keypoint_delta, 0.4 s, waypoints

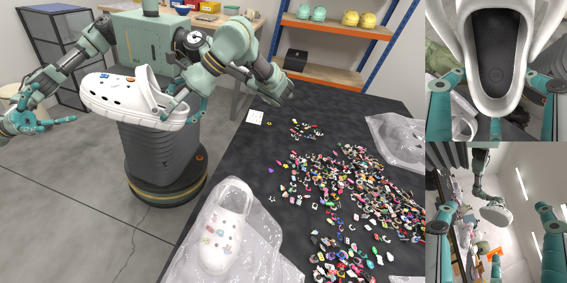R -483 387 564, 91 -40 9, -25 -73 -64, 142, tips 0 -82 147, 71 41 147, -71 41 147. L -82 312 492, -59 80 -9, -51 -28 81, 88, tips 0 56 146, 48 -28 148, -38 -23 146. Camera 583, 5 64 77, 100 -7 0

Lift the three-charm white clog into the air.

R512535515493402493417459480i500500500 L403563494512490525450478528t500469494i463527488m534521485
